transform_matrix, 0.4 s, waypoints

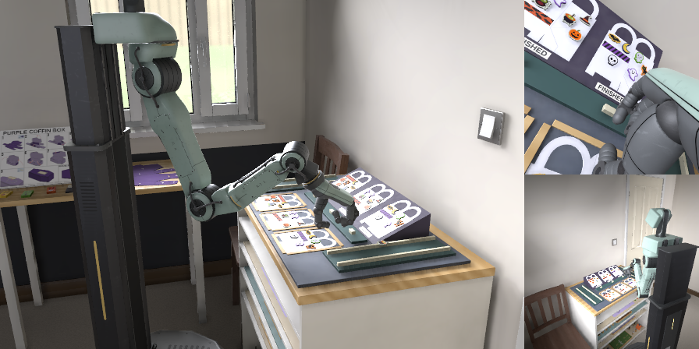R 610 -120 42, 1 0 -100, 99 17 1, 18, tips 22 30 129, 23 83 130, 8 52 89, -14 49 80. Base. Camera 495 -1429 619, -7 95 -30, 100 7 -2
matrix: -0.171 0.985 0.006 0.610 0.985 0.171 0.005 -0.120 0.004 0.007 -1.000 0.042; gripper: 0.018; thumb: 0.022 0.030 0.129; index: 0.023 0.083 0.130; middle: 0.008 0.052 0.089; ring: -0.014 0.049 0.080
base: 0.000 0.000 0.000

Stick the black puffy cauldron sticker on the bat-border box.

matrix: -0.244 0.970 0.022 0.726 0.970 0.244 0.007 -0.185 0.001 0.023 -1.000 0.046; middle: 0.008 0.053 0.089
